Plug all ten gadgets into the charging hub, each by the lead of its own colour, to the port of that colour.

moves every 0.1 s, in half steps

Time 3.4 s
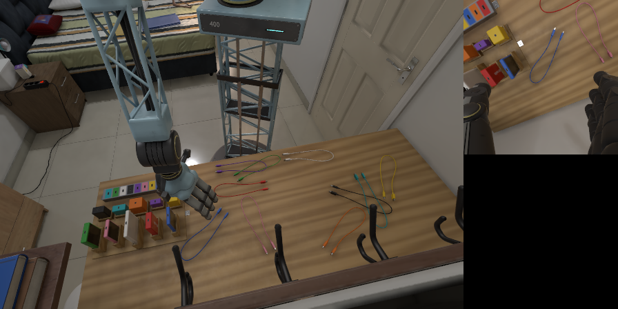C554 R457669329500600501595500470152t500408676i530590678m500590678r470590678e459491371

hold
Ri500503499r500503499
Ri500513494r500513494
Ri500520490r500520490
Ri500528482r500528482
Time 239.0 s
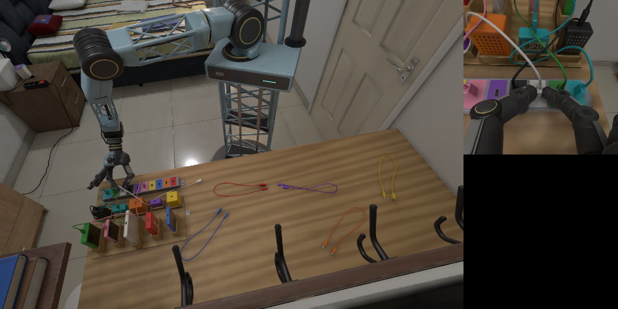C554 R355739380506566425401495488006t500482675i530626655m500511678r470626655e397589412

R499486516m500499499
R500472526m500498499
R499458528m500497499
R499450521m500502500r500499501
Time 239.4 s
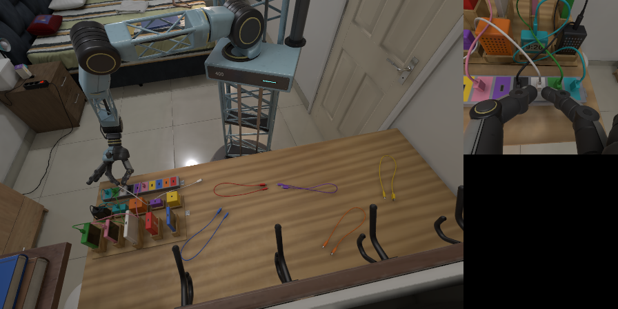C554 R355734385505566425401494488005t500483675i530626655m500510677r470626655e396583413

R499448516t500500501i500499501m500504501
R500448513
R499450511r500499501
R501470507i500499501m500502500
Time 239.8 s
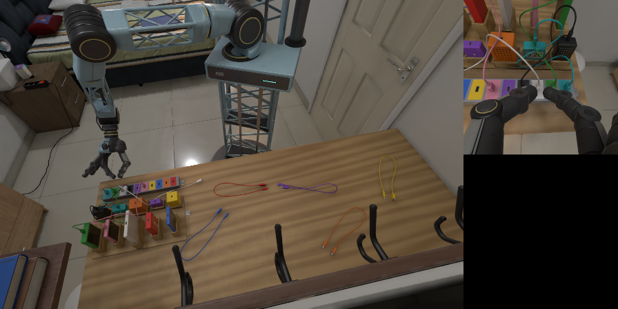C554 R355722388505566425401494488008t500482675i530625656m500514678r470625656e398573414

hold
hold
R500500500
hold
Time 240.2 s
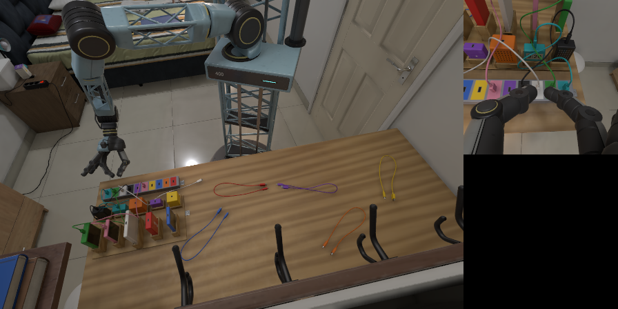C554 R355721388506566425401495488009t500482676i530625657m500515678r470625657e398572414

hold
Rt500496502m500504502
Rt500479507m500522506
Rt500457508m500548507
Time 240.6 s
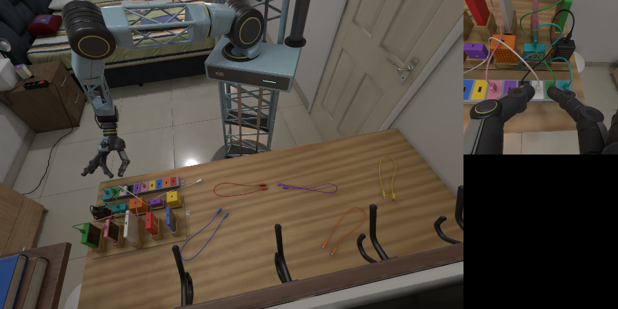C554 R355721388506566425401495488030t500473680i530625657m500526682r470625657e398572414

Rt500438502m500564500
Rt500443495m500556494
hold
Rt500477493
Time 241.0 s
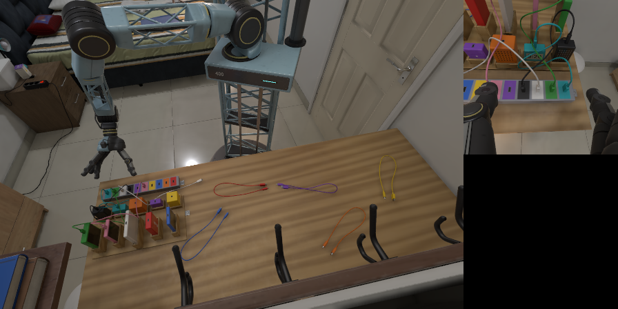C554 R355721388506566425401495488150t500415679i530625657m500588679r470625657e398572414

hold
Rm500501499
R496490498501498502500t500502499m500497500
R491474495506496501500t500507500m500493500
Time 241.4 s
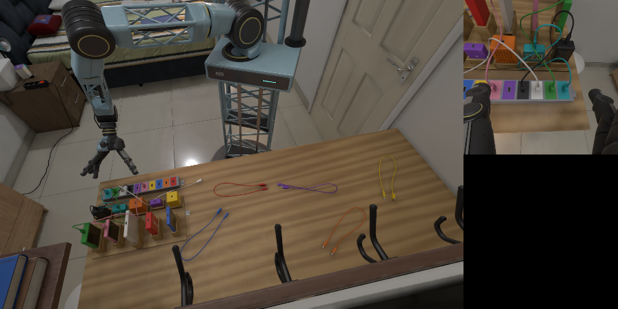C554 R354720388506567426401494487152t500409677i530625657m500588678r470625657e398572414

R480458490514490502500t500510500m500491500
R468450484524480504500t500510499m500490499
R457448477533470510500t500510499m500490499
R452450474540466512500t500508499m500489499
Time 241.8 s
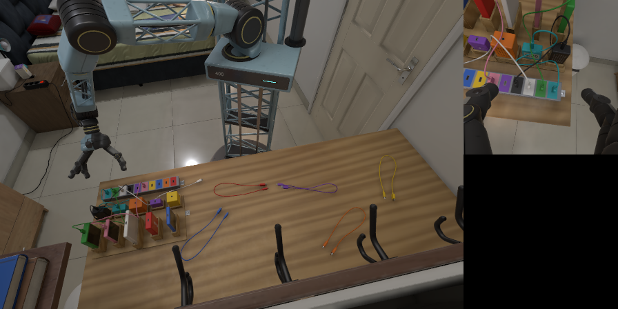C554 R347710385514580441405494469131t500421676i530625657m500575678r470625657e405564406

R451456472542464515500t500507500m500489500
R448468469542464521500t500506500m500489500
R448488469540464525500t500507500m500489501
R450510471539464528500t500507499m500489500
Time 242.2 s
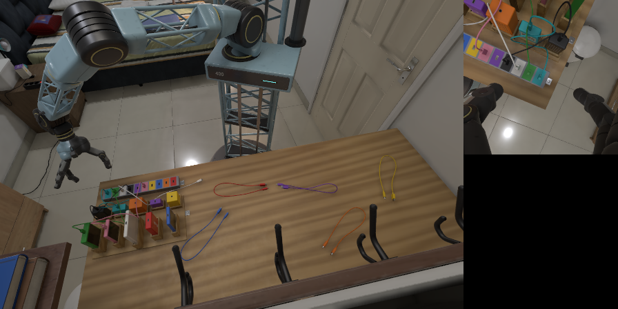C554 R335705379512595471418493443110t500429676i530625657m500562678r470625657e416565391

R456530476538464529500t500508499m500488500
R462540477534462531500t500508500m500488500
R468548479533462536500t500509500m500488498
R471554482529464538500t500509500m500488493
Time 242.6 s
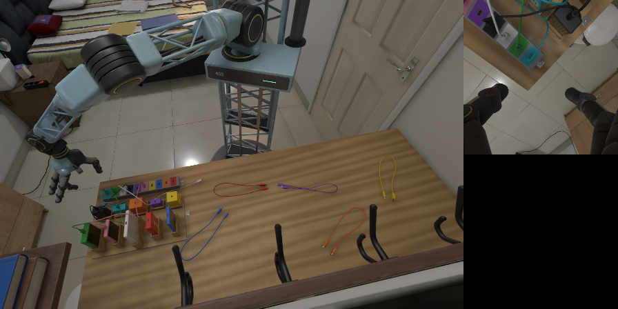C554 R327714375493600496439493421087t500437676i530625657m500548677r470625657e426577378

R474560482526464540500t500509500m500489488
R473564485523464543500t500509500m500489485
R475566487519468541500t500510500m500490488
R477564490514472535500t500510497m500490493e523550480
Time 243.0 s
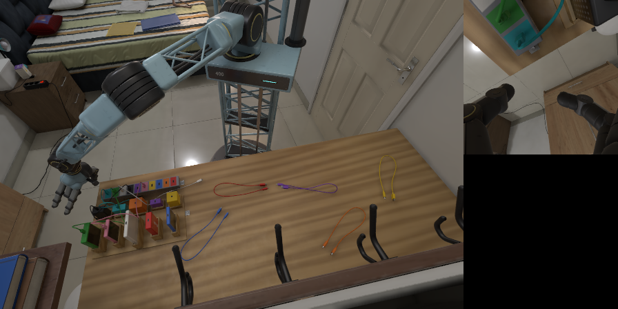C554 R320727372466594505463492408062t500447676i530625657m500533661r470625657e435590368

R484556495510480525500t500511493m500490498e507540492
R493548498t500511488m500495500e499530498
R499532498t500511484m500495500e495520504
R500516500500498503500t500510488m500495500e498508501
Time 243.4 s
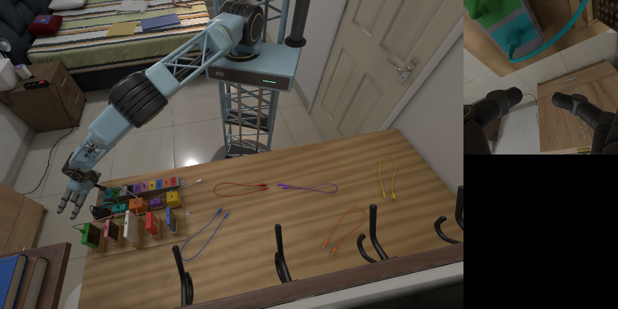C554 R318735371458590506470492405040t500462662i530625657m500526660r470625657e436597368

Rt500509493
Rt500507498
Rt500506500
Rt500505501
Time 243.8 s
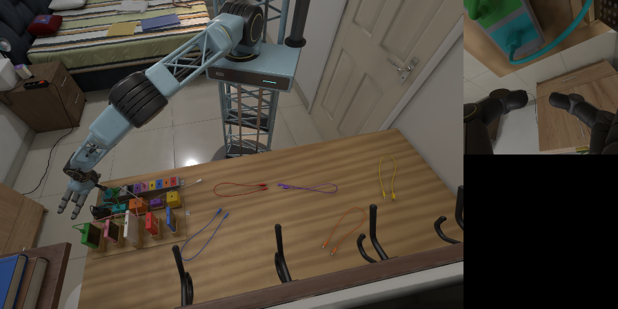C554 R318735371457590505470491405028t500470658i530625657m500522660r470625657e436597368

hold
R498500501t500503499i500498501m500494498r500498502
Rt500501500i500500499m500499500r500499500
Ri500501499
